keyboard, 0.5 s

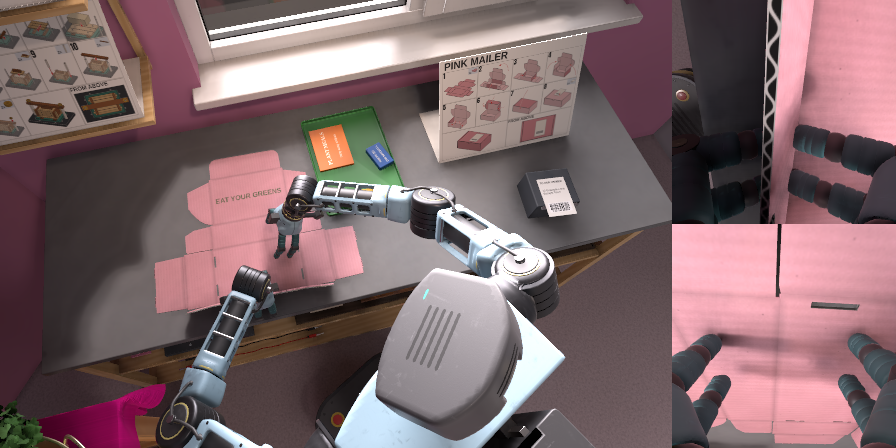R -166 1153 495, -36 93 -10, 27 0 -96, 94, tips 19 -54 131, 19 56 130, -19 53 131, -19 -53 131. L -201 1170 328, -4 99 14, -27 -14 95, 0, tips 19 11 106, 19 -3 106, -19 -5 107, -19 9 108. Base. Camera 1956, -1 91 42, 100 1 0

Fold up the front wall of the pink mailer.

R> d42 r81 w16 k11 e20 x55 thumb -1 21 -19 index 0 -15 -19 middle 0 -21 -18 ring 0 21 -19 L> d2 r15 s7 k2
